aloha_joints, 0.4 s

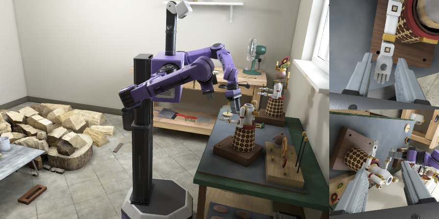R joints 107 125 101 119 101 124 140, 269 -406 426, 21 75 -63, -22 67 71, 50. L joints 108 7 72 97 -67 -72 -105, 453 -106 238, 22 -20 -95, -58 -82 3, 36. Torso joints 768. Base. Camera 193 -1574 750, -10 93 -34, 99 11 3
[1.886, 0.125, 1.264, 1.699, -1.169, -1.257, -1.830, 0.38, 1.866, 2.185, 1.764, 2.081, 1.767, 2.161, 2.446, 0.53, 0.768, 0.000, 0.000, 0.000]

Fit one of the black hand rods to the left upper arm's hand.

[1.922, 0.144, 1.278, 1.723, -1.129, -1.277, -1.823, 0.38, 1.872, 2.113, 1.740, 2.054, 1.755, 2.103, 2.438, 0.53, 0.768, 0.000, 0.000, 0.000]
